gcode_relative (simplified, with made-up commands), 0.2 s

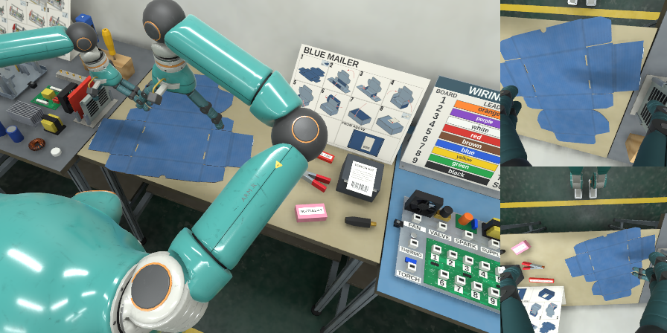R 398 -62 1169, 4 2 -100, -3 100 1, 126, tips 0 -96 131, 12 94 134, -12 94 134. L 533 232 974, 9 -17 -98, -6 98 -17, 126, tips 0 96 131, 12 -94 134, -12 -94 134. Base. Camera -74 -380 1734, 57 17 -80, 36 -93 5

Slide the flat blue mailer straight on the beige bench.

T1 G91 G1 X30.0 Y4.0 Z-29.2 A1.0 B-2.2 C1.4 S126.1
T1 M100 (thumb) 0.0 5.2 4.2
T1 M100 (index) 0.0 -4.5 3.8
T1 M100 (middle) 0.0 -4.6 3.8
T2 G91 G1 X29.8 Y13.2 Z-31.1 A0.0 B0.0 C3.4 S126.1
T2 M100 (thumb) 0.0 -5.2 4.1
T2 M100 (index) 0.0 6.0 4.4
T2 M100 (middle) 0.0 6.0 4.4
